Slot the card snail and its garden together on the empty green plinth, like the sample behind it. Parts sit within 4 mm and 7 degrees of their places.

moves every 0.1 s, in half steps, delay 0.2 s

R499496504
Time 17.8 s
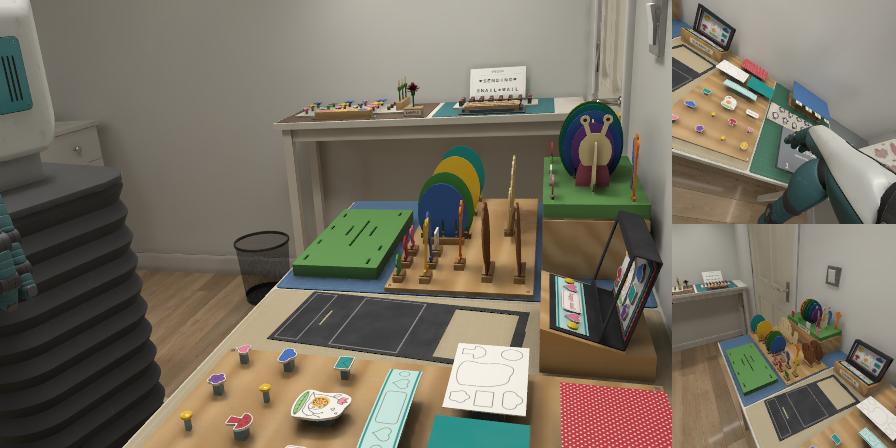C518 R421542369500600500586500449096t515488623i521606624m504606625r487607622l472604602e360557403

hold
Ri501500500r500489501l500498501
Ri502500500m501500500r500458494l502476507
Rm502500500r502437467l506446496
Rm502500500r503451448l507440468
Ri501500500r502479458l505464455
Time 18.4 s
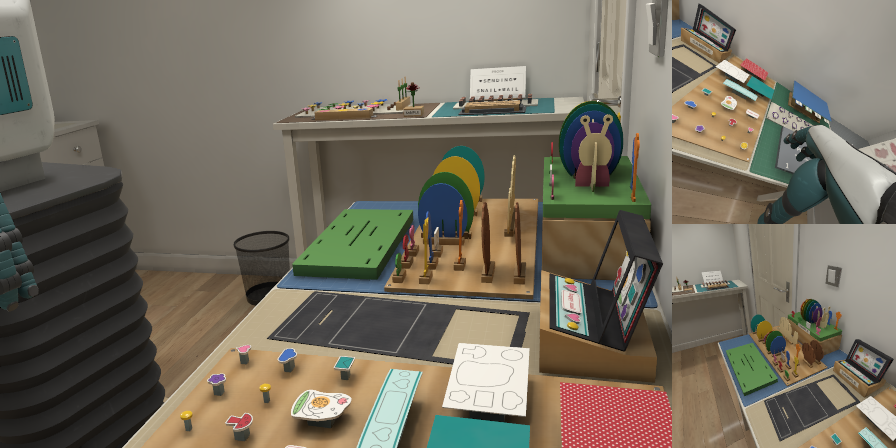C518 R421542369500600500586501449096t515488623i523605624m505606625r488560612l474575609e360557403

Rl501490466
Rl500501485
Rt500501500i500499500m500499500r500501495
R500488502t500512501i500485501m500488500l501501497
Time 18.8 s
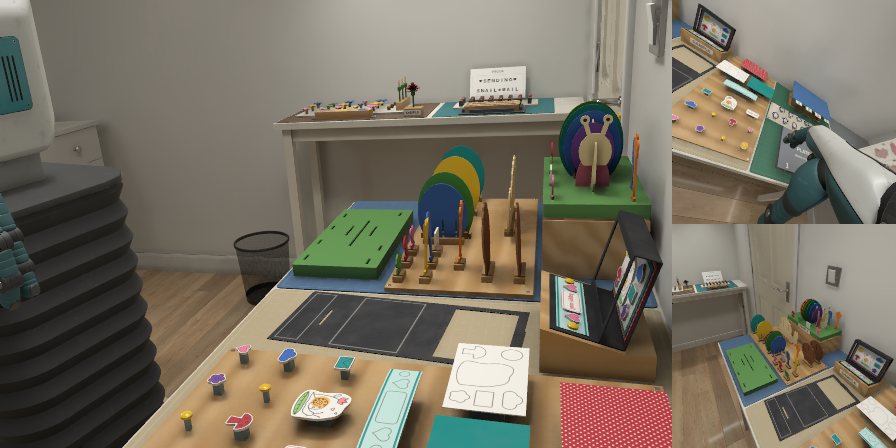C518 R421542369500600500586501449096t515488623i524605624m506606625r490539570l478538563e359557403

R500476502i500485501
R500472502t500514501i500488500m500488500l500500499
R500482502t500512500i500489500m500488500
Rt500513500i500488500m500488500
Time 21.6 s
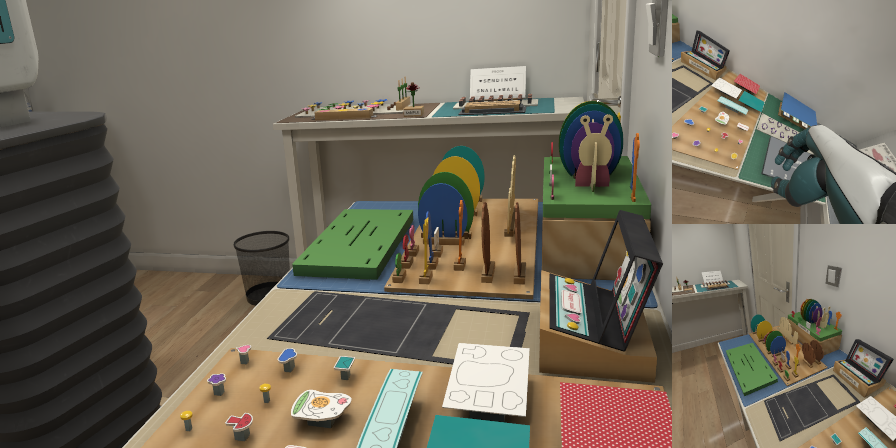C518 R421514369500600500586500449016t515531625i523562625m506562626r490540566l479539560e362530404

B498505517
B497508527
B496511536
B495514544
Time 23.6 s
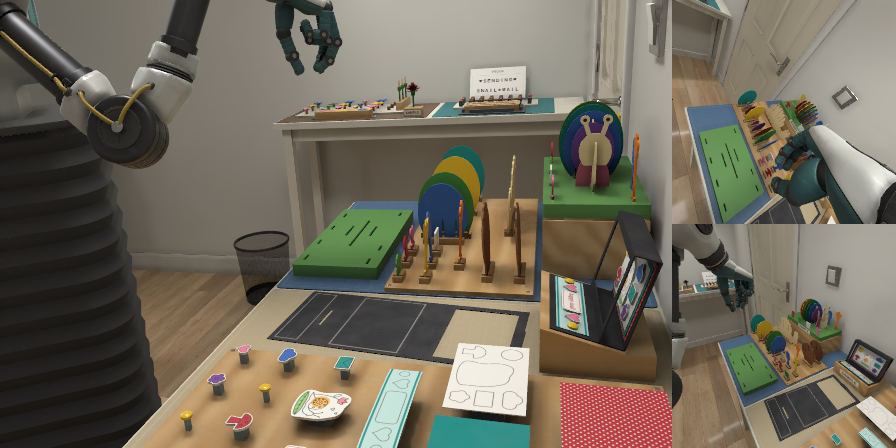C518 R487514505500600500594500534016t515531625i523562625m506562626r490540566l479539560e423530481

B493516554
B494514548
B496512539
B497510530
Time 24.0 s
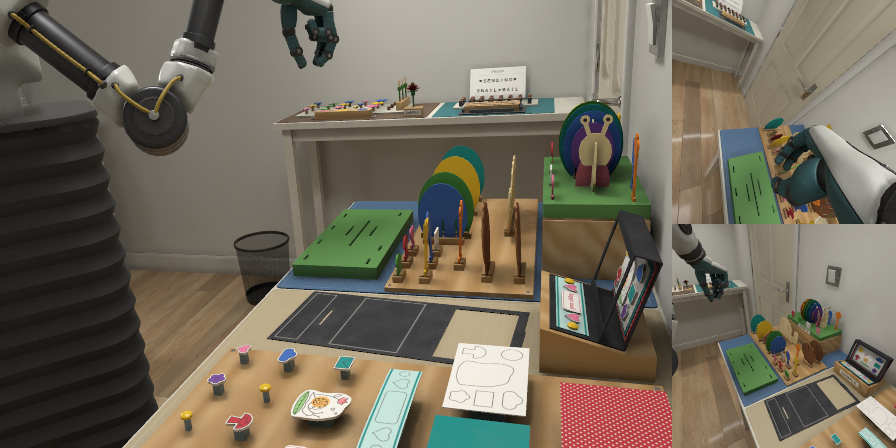C518 R485514534500600500587500549016t515531625i523562625m506562626r490540566l479539560e425530499

B498506521
B498503512
hold
hold
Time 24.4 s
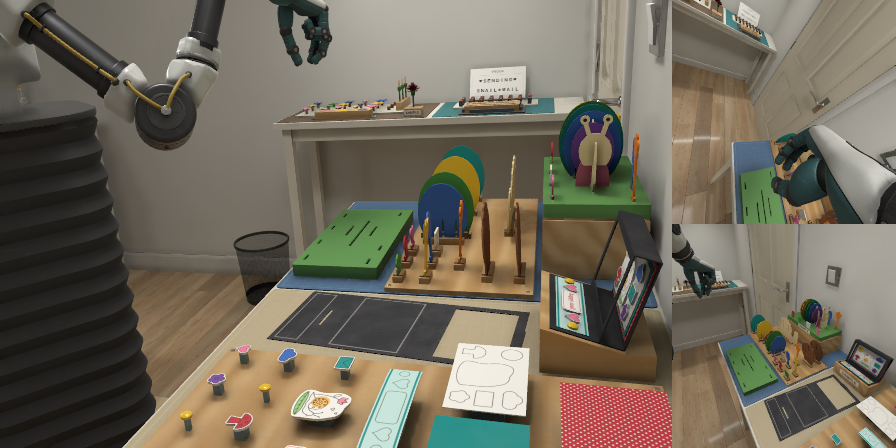C518 R483514546500600500583500555016t515531625i523562625m506562626r490540566l479539560e426530507

hold
hold
hold
R498498502500502500500
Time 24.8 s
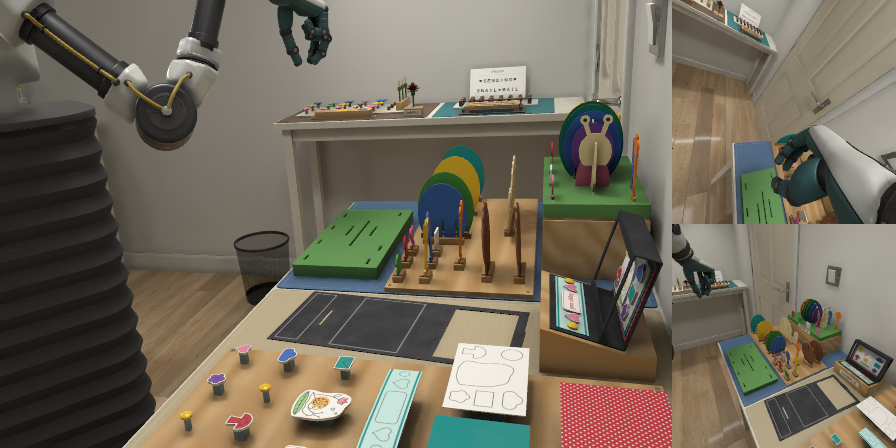C518 R483514546500600500583500555016t515531625i523562625m506562626r490540566l479539560e426530507

R510508492500508502500
R529524473497522504500
R552544448495540505500
R568564423493556505500
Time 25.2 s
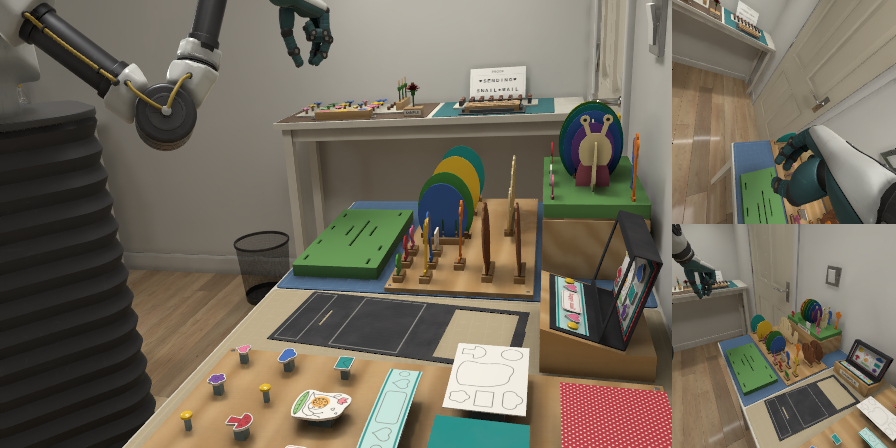C518 R485516544498600500586502550016t515531625i523562625m506562626r490540566l479539560e425530506

R579578396489568502500
R581582376484572499500
R575580361481570495500
R564572359477564490500
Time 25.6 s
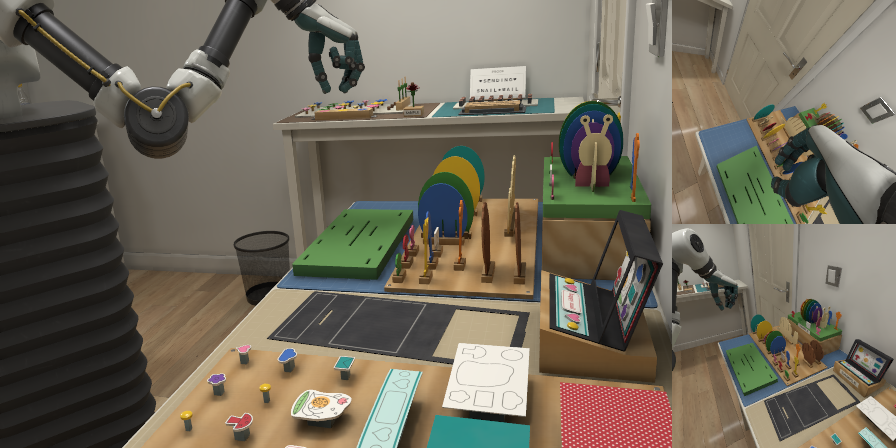C518 R500530525494600495599506511016t515531625i523562625m506562626r490540566l479539560e424531496

R550556369478554486500
R533538396480540488500
R516520432485524491500
R506508467493512495500
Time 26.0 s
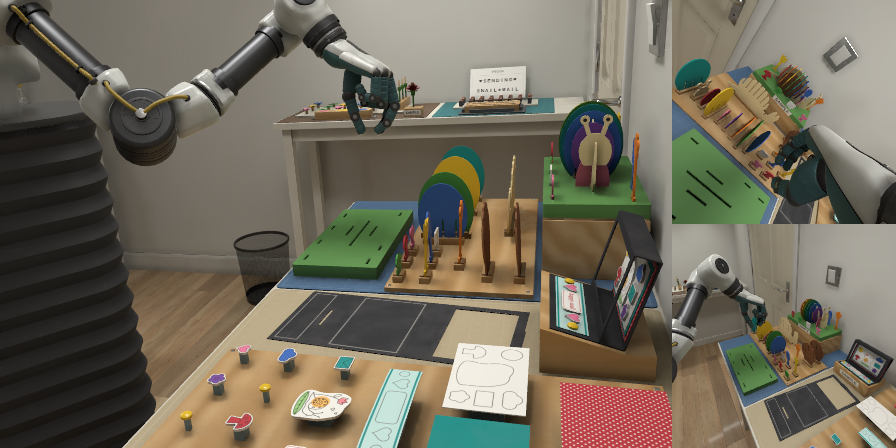C518 R510542500496599483597499475016t515531625i523562625m506562626r490540566l479539560e422530487

hold
hold
hold
hold
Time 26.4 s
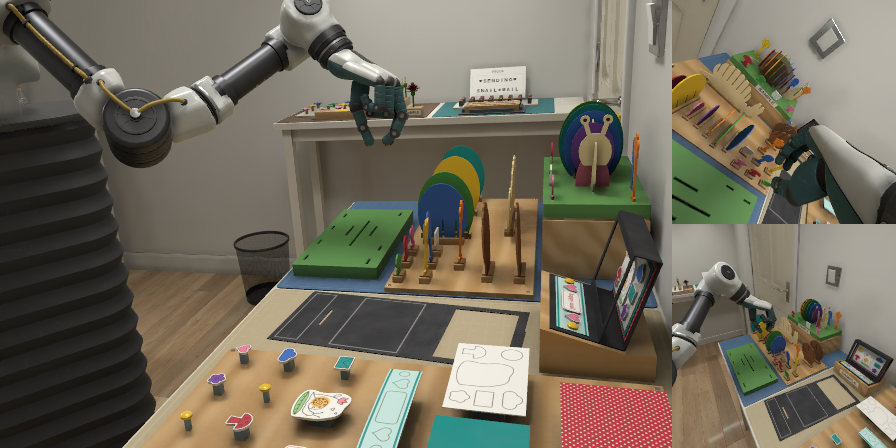C518 R511544495498598480595496470016t515531625i523562625m506562626r490540566l479539560e421530485

hold
R495494503
R495492503
hold
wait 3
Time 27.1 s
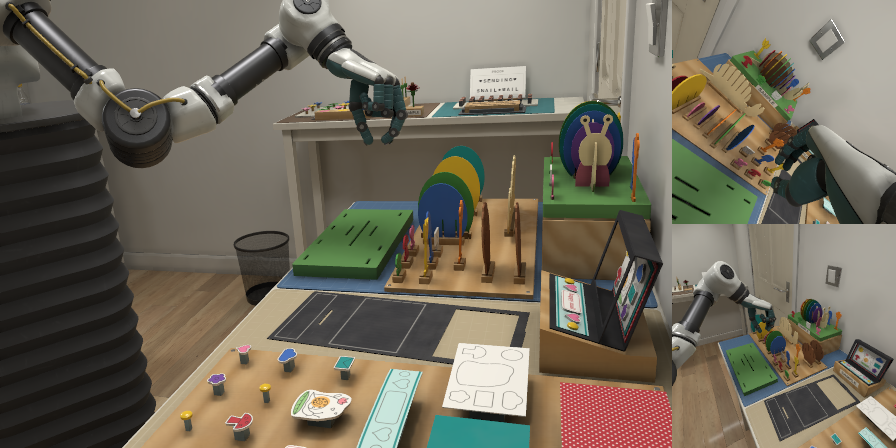C518 R511543496498598480595496470016t515531625i523562625m506562626r490540566l479539560e421530485

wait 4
B500499500
B502493503
B505486506
B506484506
hold
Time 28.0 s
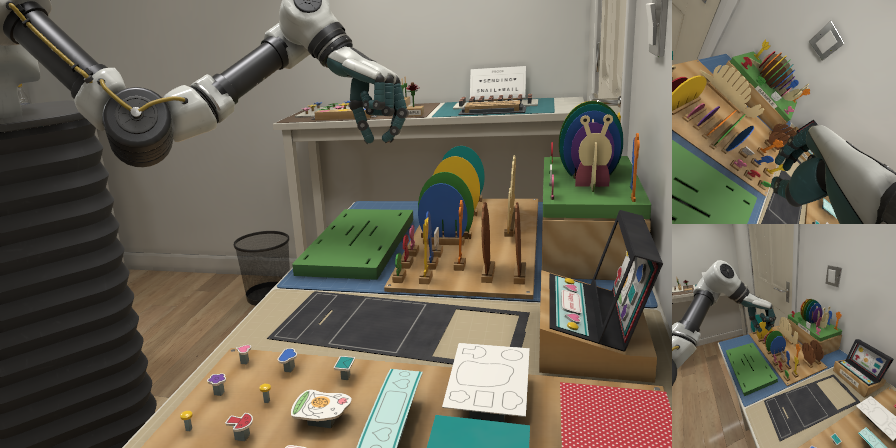C518 R513543496498598480595496470016t515531625i523562625m506562626r490540566l479539560e424530484

hold
hold
hold
hold
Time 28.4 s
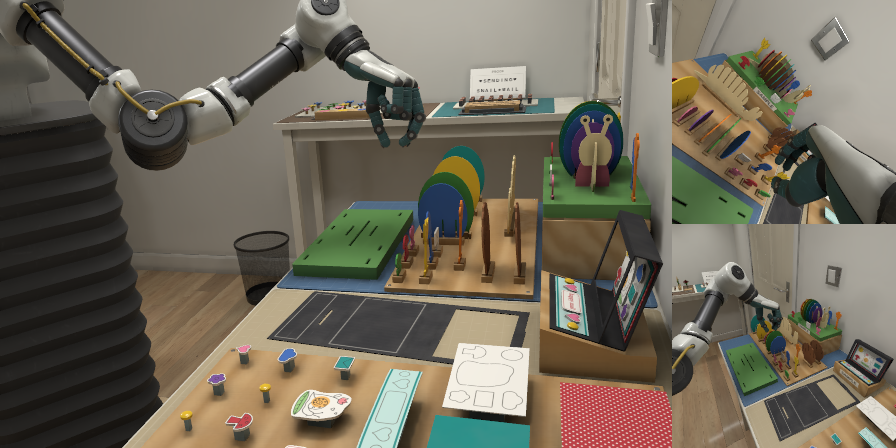C518 R517544494498598480596496471016t515531625i523562625m506562626r490540566l479539560e426531483

hold
hold
hold
hold
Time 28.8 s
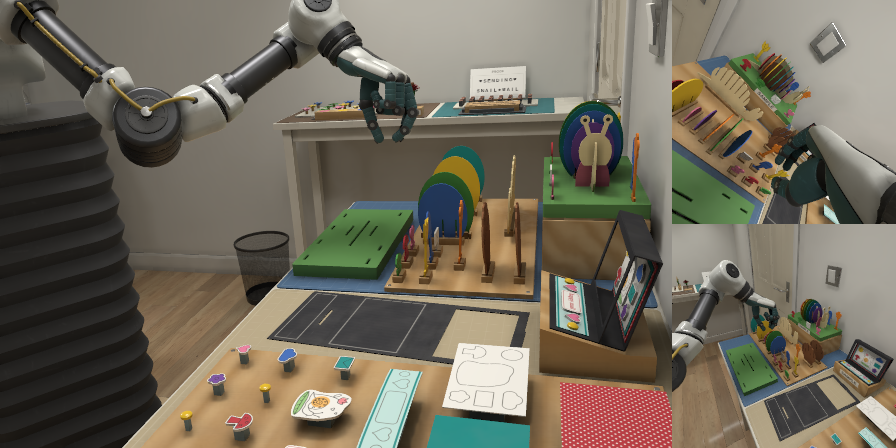C518 R516543495498598480596496471016t515531625i523562625m506562626r490540566l479539560e426530483

hold
hold
R517510485t500502500i500499500m500499500
R538528466499498496500i500498500
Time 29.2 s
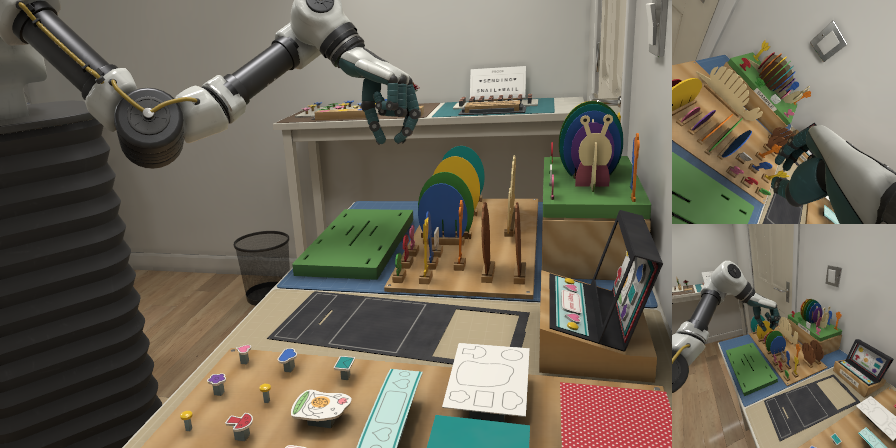C518 R516543495498598480596496471016t515531625i523562625m506562626r490540566l479539560e426530483

R562546448
R571552442499498494500
R574552440497498493500
R567548445497496491500
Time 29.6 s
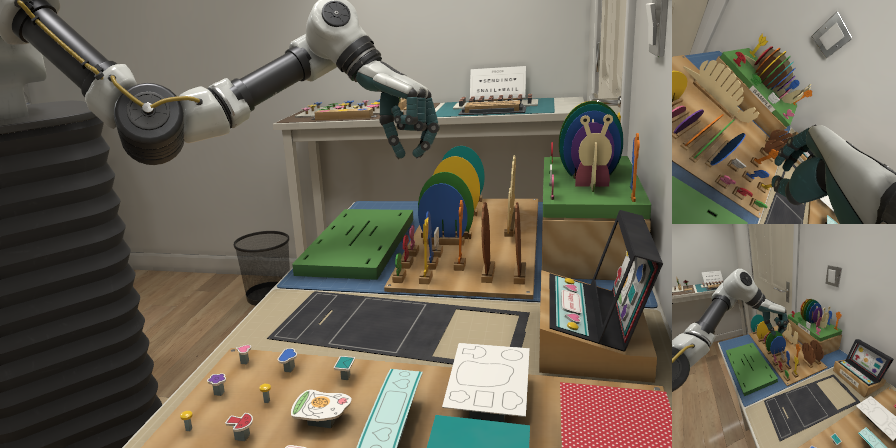C518 R526551486500598480596494472012t515533625i523560625m506561626r490540566l479539560e428528482

R550538458
R536526470499498496500
R519512483
R508504491498500498500
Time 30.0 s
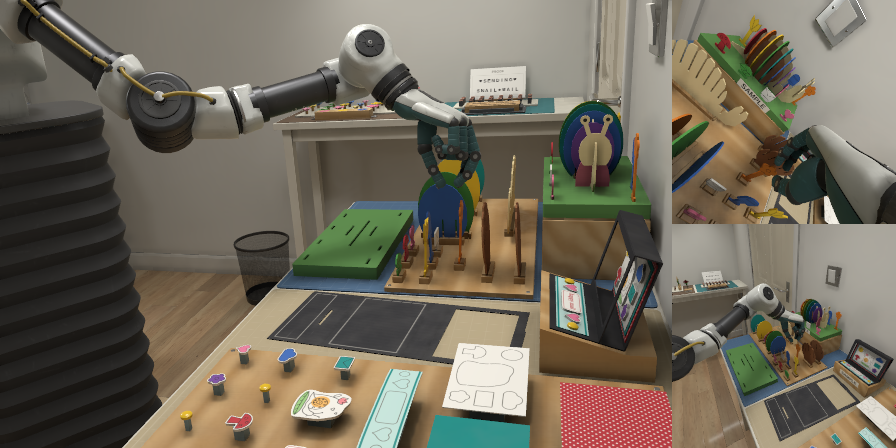C518 R538560477503598479596491473012t515533625i523560625m506561626r490540566l479539560e433524485

hold
hold
hold
hold
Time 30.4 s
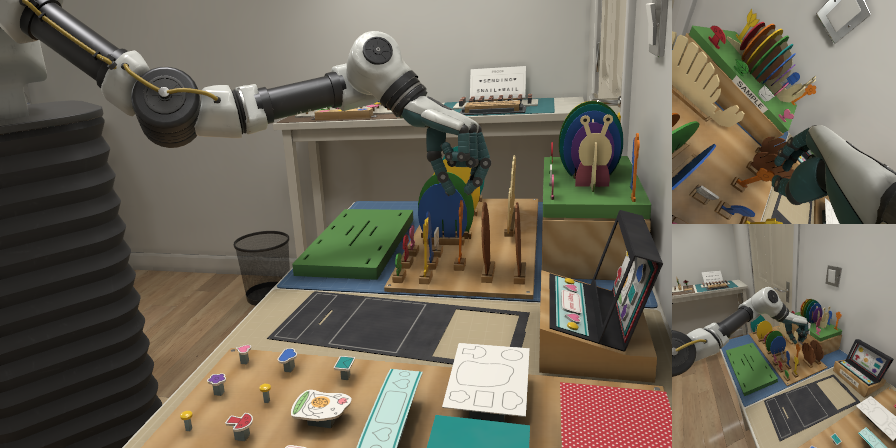C518 R539561476504597478596490473012t515533625i523560625m506561626r490540566l479539560e433524486

hold
R498512500499498494500
R496528497498496489500
R496538497498498489500
R496532499
R498518502
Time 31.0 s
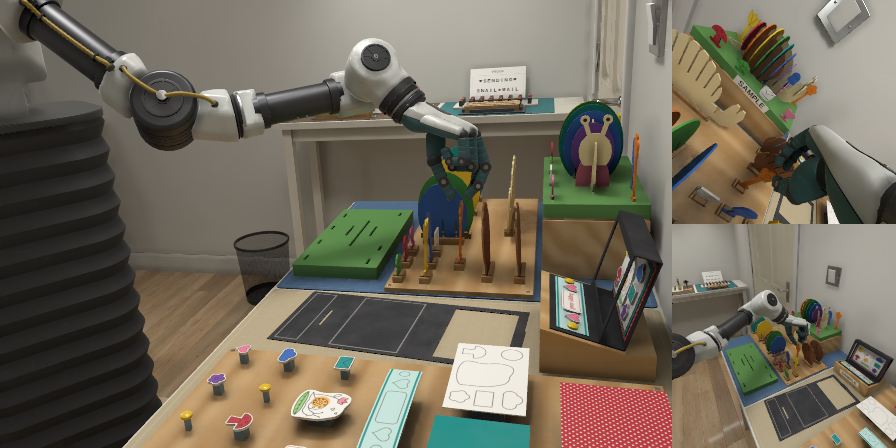C518 R539565475508597477596486475012t515533625i523560625m506561626r490540566l479539560e431526485

hold
R498498502
hold
hold
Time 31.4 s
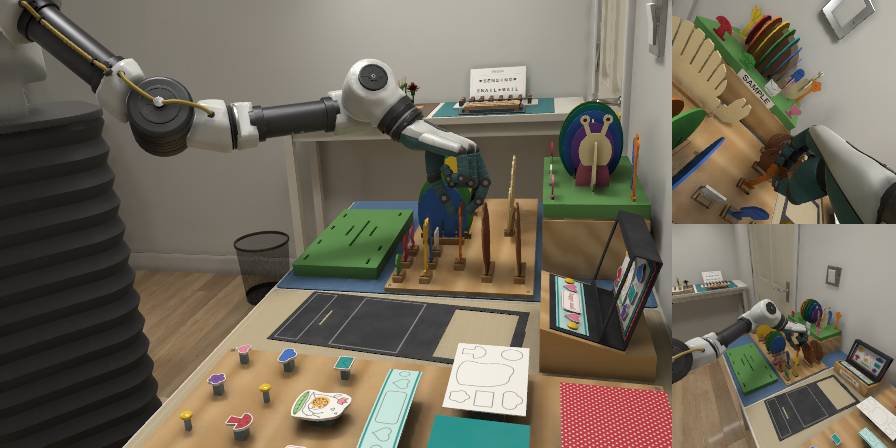C518 R539569475510597477596484475012t515533625i523560625m506561626r490540566l479539560e430527486

hold
hold
R496494499
hold
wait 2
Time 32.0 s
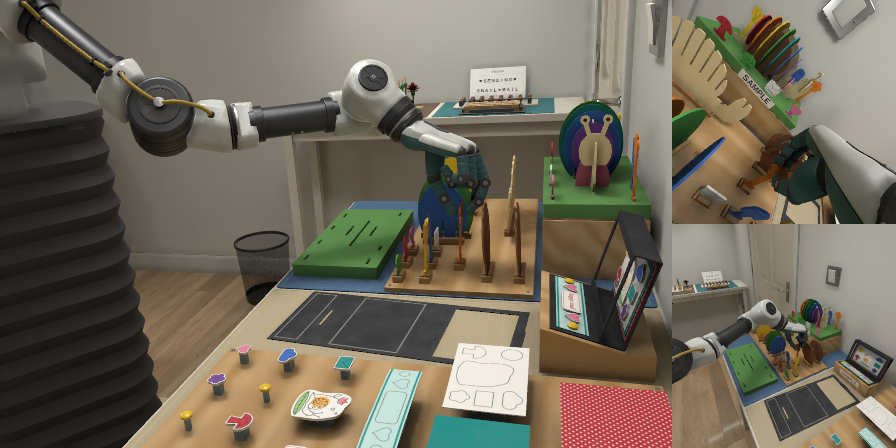C518 R539569475510597477596484475012t515533625i523560625m506561626r490540566l479539560e430527485

Rt500505500i500495500m500495500
hold
Rt500506500i500495500m500494500
Rt500505500i500494500m500494500
Ri500496500m500497500
Rt500509497i499496498m500497498r500500499l500500499
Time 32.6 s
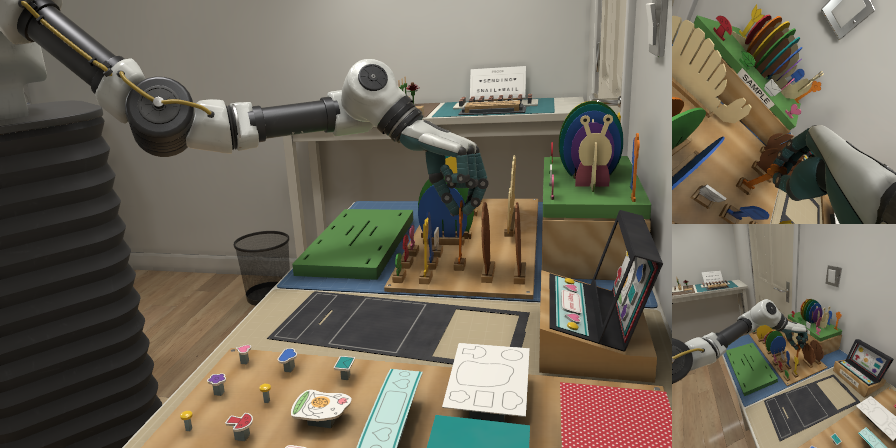C518 R539569475510597477596484475002t515539625i524555626m506555626r490540566l479539560e430527485

Rt502518492i498493496m500493495r500500497l500500497
Rt503523489i497491495m499490494
Ri498490495m499490494r500500497l501500497
Rt502521491i498488495m499489494r500500497
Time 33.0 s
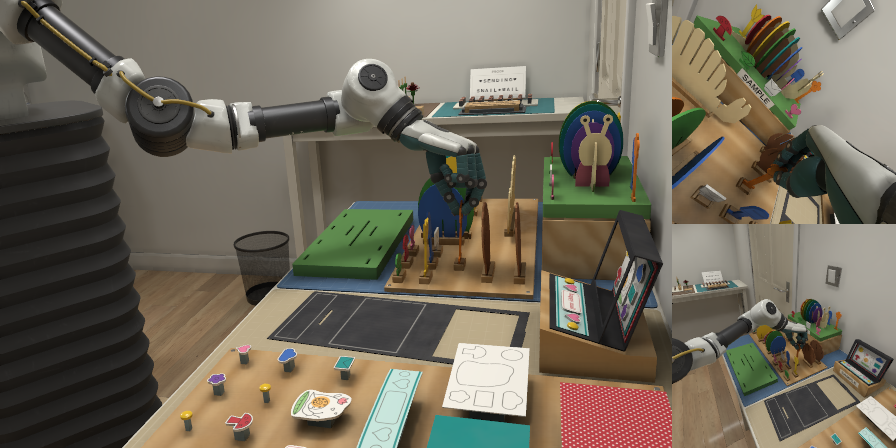C518 R539569475510597477596484475000t515541624i524554625m507554625r490540564l479539558e430527485

R496478501r500500497l501501498
R496450501r500500497l500500498
R490416500
R482394501i497490496r500500497l500500498
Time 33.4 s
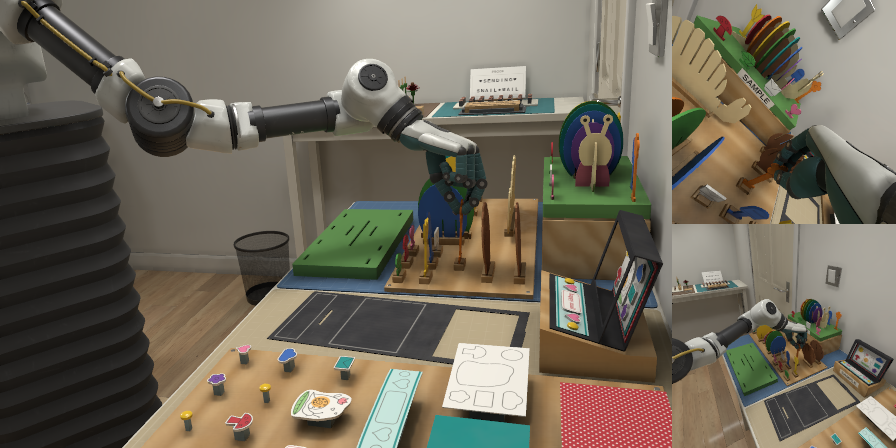C518 R539567475510597477596484475000t515541624i525553625m507554625r491540561l479540555e430527484

R462388506498500502500
R437396511496500501500
R409428519495502503500t503521491r499501499l500501499
R389468521495502503500
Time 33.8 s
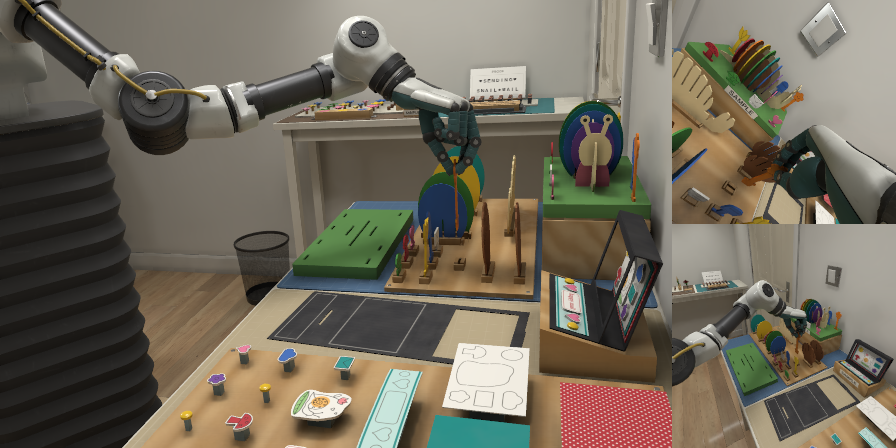C518 R535548476510597476596484475000t515541624i525553625m507554625r491540558l479540553e429524475

R382508522493502503500
R387542521493500503500r500501499l500501499
R407566518495502503500
R437584513
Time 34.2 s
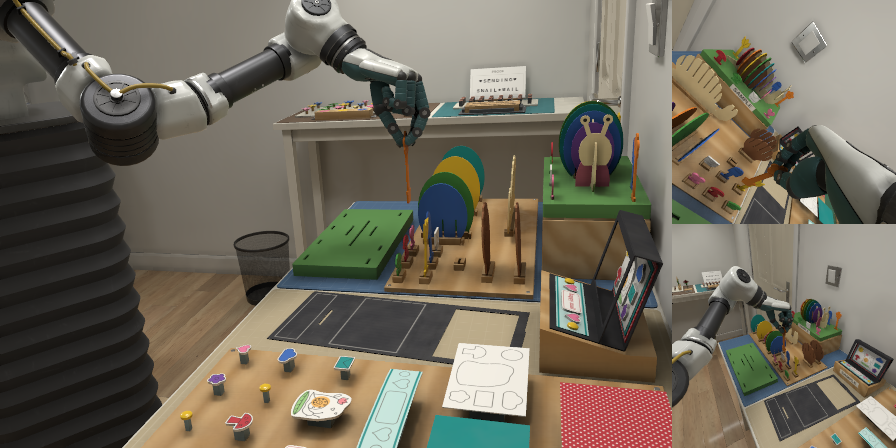C518 R515543480509596472595484475000t516541624i525553625m507554625r490541557l479541552e417525460

R464584510r500502499
R483570505500500502500
R493546503
R498522500
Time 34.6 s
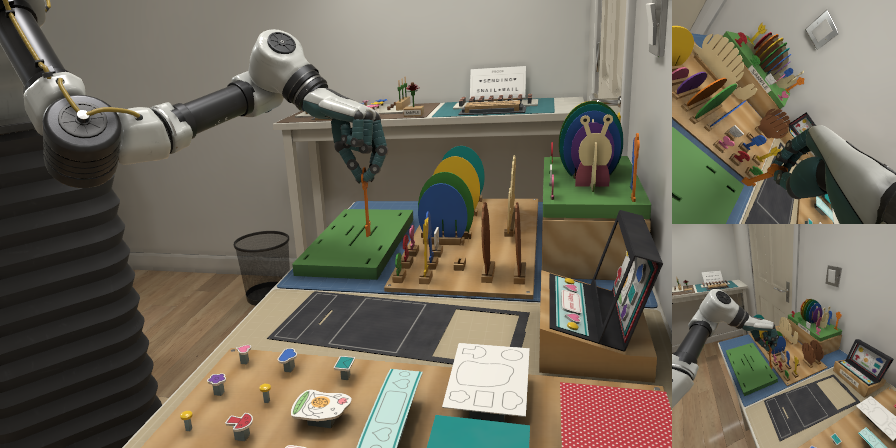C518 R503559482508595471595485474000t516541624i525553625m507554625r490542556l478541551e408532461

R500506502
hold
hold
hold
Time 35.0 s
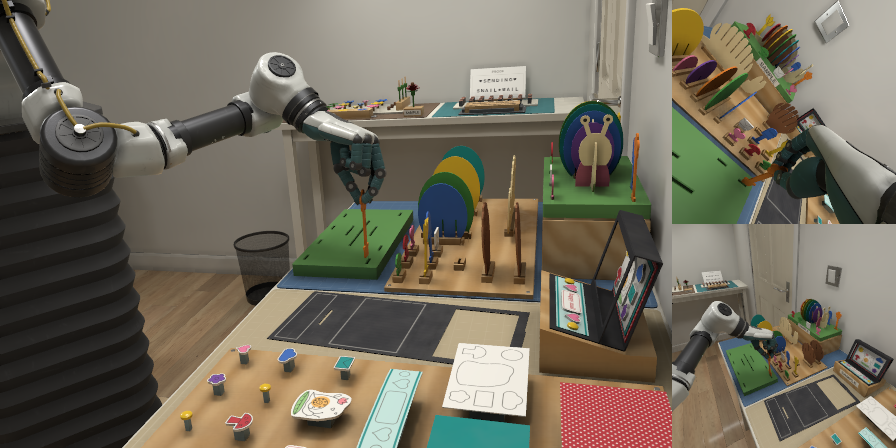C518 R503563482507595471596485475000t516541624i525553625m507554625r490543556l478541551e407533462

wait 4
Rt504521491i496489496
hold
R500498502
R502498502
